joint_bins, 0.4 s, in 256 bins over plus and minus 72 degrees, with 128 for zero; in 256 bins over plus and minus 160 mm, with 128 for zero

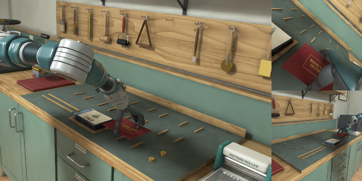R joints 76 117 -107 116 56 -29 44, 304 -526 81, 0 4 -100, 91 -41 -1, 96, tips 17 -11 123, 24 127 113, 4 122 122, -15 127 112, -27 76 109. Torso joints 710. Base. Camera -762 -842 612, 92 24 -31, 28 -96 6

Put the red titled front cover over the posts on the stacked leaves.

138 115 123 143 103 107 161 255 128 128 128 128 128 128 128 128 128 128 128 128 128 128 128 128 128 128 128
